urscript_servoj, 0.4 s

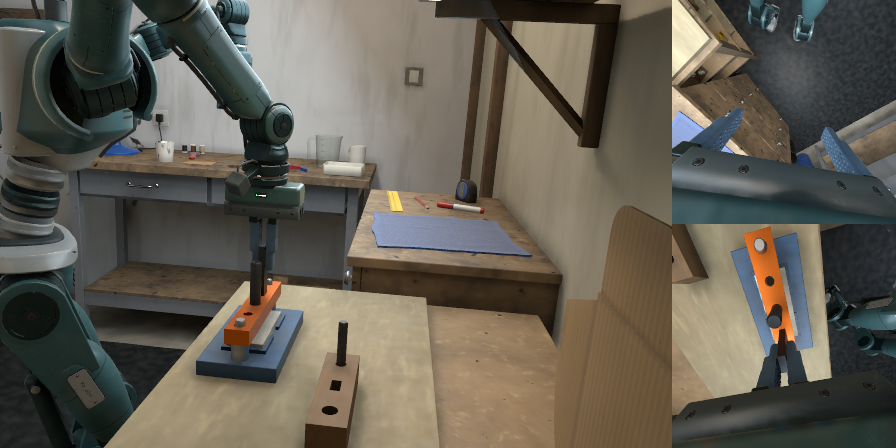R joints 19 126 -53 132 -79 46 146, 227 -447 144, 1 1 -100, -76 66 0, 10. L joints 111 28 -85 100 -69 101 -105, 409 80 351, 0 0 -100, 0 100 0, 110. Torso joints 438. Base. Camera -165 -1198 409, 56 80 -23, 83 -56 5
servoj([0.3288, 2.1909, -0.9312, 2.3005, -1.3802, 0.8070, 2.5447]) # right
rq_move(233) # right
servoj([1.9352, 0.4914, -1.4827, 1.7446, -1.2029, 1.7625, -1.8369]) # left
rq_move(0) # left
set_torso([0.438])
set_base([0.000, 0.000, 0.0000])

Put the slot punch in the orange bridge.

servoj([0.2935, 2.1562, -0.9387, 2.2937, -1.4398, 0.7833, 2.5874]) # right
rq_move(254) # right
set_base([0.000, 0.000, 0.0002])
